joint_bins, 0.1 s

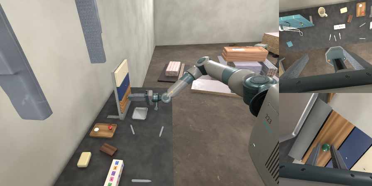R joints 75 77 -111 103 -55 -44 -153, 709 -536 109, 100 0 0, 0 42 91, 37. L joints 154 11 -140 48 -27 115 -158, 561 199 625, 0 0 -100, 0 -100 0, 128. Torso joints 610. Base. Camera 448 355 691, 18 -84 -51, -98 -16 -8

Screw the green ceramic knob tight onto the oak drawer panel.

127 127 128 128 127 127 128 61 128 128 128 128 128 128 128 255 128 128 128 128
